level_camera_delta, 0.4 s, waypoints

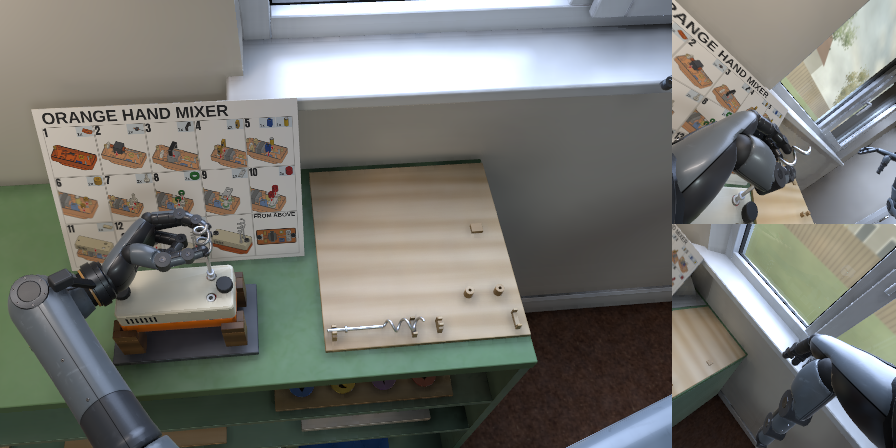R 520 606 580, 0 100 0, -40 0 92, 96, tips 17 -13 122, 29 106 123, 6 107 125, -18 107 121. L -168 767 452, 100 3 2, 2 1 -100, 17, tips 17 -31 123, 25 -65 124, 6 -64 124, -14 -43 57. Camera 1011, 3 84 53, 100 -4 0

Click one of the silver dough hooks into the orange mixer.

R501500499500499500500t500500500i500500500 L500500500500500500503t500501500i500498500m500499500r500500500
